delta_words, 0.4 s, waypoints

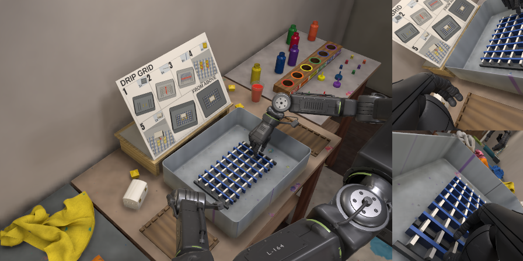R 234 1011 921, -2 100 -2, -74 -3 -68, 12, tips 13 22 104, 12 58 105, 5 37 57, -8 35 50, -18 33 45. L -29 899 589, 0 100 0, 27 0 -96, 44, tips 12 -11 104, 20 -67 105, 5 -68 105, -8 -34 55, -18 -33 50. Base. Camera 1060, 0 70 71, 100 0 0

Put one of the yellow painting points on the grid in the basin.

R right 30 up 87 away 20 cw 9 tipright 1 open 17t500488501i500510500m500500504r500498504l500500504 L right 0 close 1t500500500i500500500m500500500r500500500l500500500 B500500500
